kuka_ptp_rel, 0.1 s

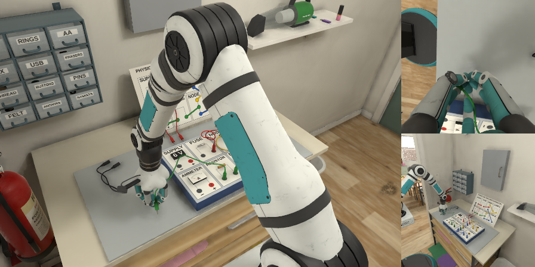R joints -7 40 110 6 32 43, 537 70 58, -5 5 -100, 75 -66 -7, 6, tips 0 -9 147, 11 -3 147, 6 9 147, -7 11 149, -9 -1 146. Torso joints 729. Base. Camera -35 255 811, 66 -41 -63, -52 -85 1

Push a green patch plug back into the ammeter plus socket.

GRIP(0.0)
